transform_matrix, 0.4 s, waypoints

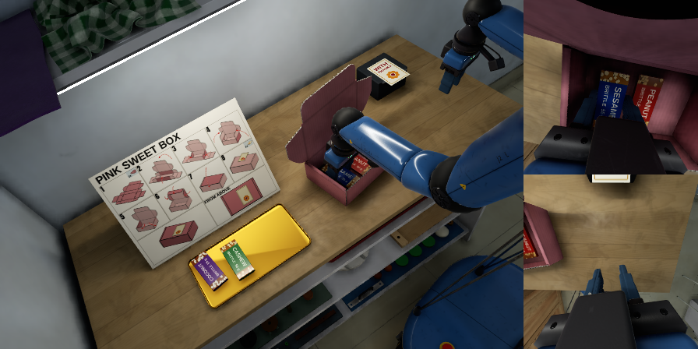R 443 -217 161, 14 0 -99, 0 -100 0, 32. L 543 122 34, 16 -1 -99, -2 -100 0, 47. Base. Camera 82 612 927, 55 -30 -78, -66 -72 -19
right matrix: 0.990 -0.003 0.138 0.443 -0.003 -1.000 0.004 -0.217 0.138 -0.004 -0.990 0.161; gripper: 0.032
left matrix: 0.986 -0.016 0.165 0.543 -0.015 -1.000 -0.006 0.122 0.165 0.004 -0.986 0.034; gripper: 0.047
base: 0.000 0.000 0.000

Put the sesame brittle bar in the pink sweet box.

right matrix: 0.990 -0.003 0.138 0.443 -0.003 -1.000 0.004 -0.216 0.138 -0.004 -0.990 0.161
left matrix: 0.985 -0.016 0.170 0.543 -0.016 -1.000 0.000 0.122 0.170 -0.003 -0.985 0.021; gripper: 0.059
